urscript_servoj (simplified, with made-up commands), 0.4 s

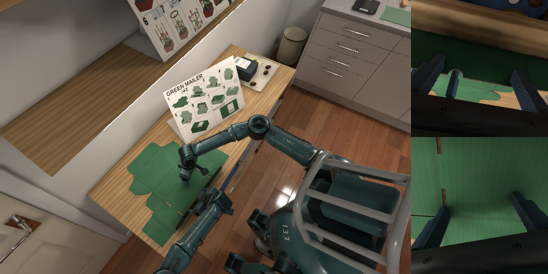R joints 91 9 -103 65 96 -79 39, 546 -25 865, 2 0 -100, -28 96 0, 90. L joints 102 29 -107 124 62 -77 99, 428 67 917, 49 -2 -87, 3 100 0, 96. Torso joints 349. Base. Camera 247 281 1863, 30 -44 -85, -83 -55 0
right: servoj([1.5887, 0.1513, -1.7909, 1.1276, 1.6712, -1.3716, 0.6847])
right: rq_move(47)
left: servoj([1.7738, 0.5027, -1.8703, 2.1649, 1.0902, -1.3516, 1.7288])
left: rq_move(33)
set_torso([0.349])
set_base([0.000, 0.000, 0.0000])

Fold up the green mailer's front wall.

right: servoj([1.5711, 0.1408, -1.7993, 1.1074, 1.6676, -1.3641, 0.6673])
right: rq_move(46)
left: servoj([1.7088, 0.4853, -1.9011, 2.0245, 1.0036, -1.2750, 1.6582])
